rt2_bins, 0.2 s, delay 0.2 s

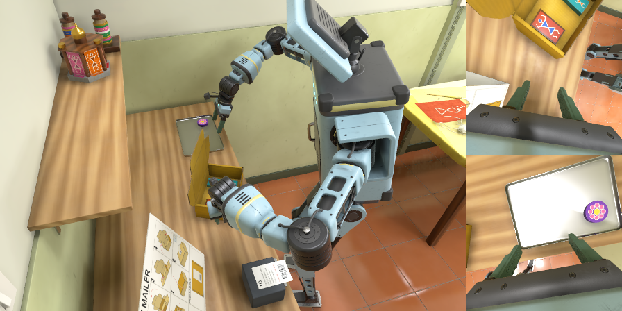R 503 -295 101, 28 12 -95, 35 -94 -1, 93. L 390 296 144, -1 -27 -96, -95 -31 9, 55. Base. Camera 297 1010 1095, 7 -74 -67, -100 -9 0

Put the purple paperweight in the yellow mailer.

0 151 99 125 127 128 135 39 128 128 128 128 128 128 127 128 128 128
